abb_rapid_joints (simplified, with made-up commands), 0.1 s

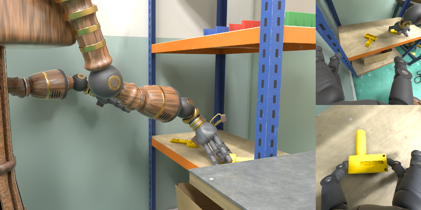R joints 16 -4 61 -47 -59 165, 611 -336 546, 37 -57 -73, -83 -55 1, 90, tips 0 -56 145, 23 98 133, 0 51 147, -23 98 133. L joints -20 -3 112 49 -49 27, 483 89 692, 69 -58 -44, -66 -75 -4, 126, tips 0 76 145, 23 -103 129, 0 -74 147, -23 -103 129. Torso joints 648. Camera -235 -969 873, 63 76 -14, 77 -64 0
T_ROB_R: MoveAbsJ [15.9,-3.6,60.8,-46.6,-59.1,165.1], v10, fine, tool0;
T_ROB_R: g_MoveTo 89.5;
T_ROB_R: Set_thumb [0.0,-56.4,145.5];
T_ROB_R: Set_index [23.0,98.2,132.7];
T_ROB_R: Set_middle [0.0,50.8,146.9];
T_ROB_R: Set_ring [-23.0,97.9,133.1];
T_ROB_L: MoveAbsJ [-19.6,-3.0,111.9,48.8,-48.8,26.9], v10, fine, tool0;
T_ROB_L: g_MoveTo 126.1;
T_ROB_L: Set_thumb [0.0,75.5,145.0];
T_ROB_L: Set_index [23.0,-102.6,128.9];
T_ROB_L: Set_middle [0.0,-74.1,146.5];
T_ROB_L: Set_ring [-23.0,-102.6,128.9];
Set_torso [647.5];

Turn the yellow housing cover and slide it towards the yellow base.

T_ROB_R: MoveAbsJ [15.8,-3.7,61.0,-46.6,-59.1,165.0], v20, fine, tool0;
T_ROB_R: g_MoveTo 74.5;
T_ROB_R: Set_thumb [0.0,-30.5,144.0];
T_ROB_R: Set_index [23.0,92.2,137.7];
T_ROB_R: Set_middle [0.0,14.4,141.9];
T_ROB_R: Set_ring [-23.0,92.1,138.0];
T_ROB_L: MoveAbsJ [-19.8,-2.9,112.1,48.8,-48.7,27.0], v10, fine, tool0;
T_ROB_L: Set_thumb [0.0,75.8,144.9];
T_ROB_L: Set_index [23.0,-102.0,129.6];
T_ROB_L: Set_ring [-23.0,-102.0,129.6];
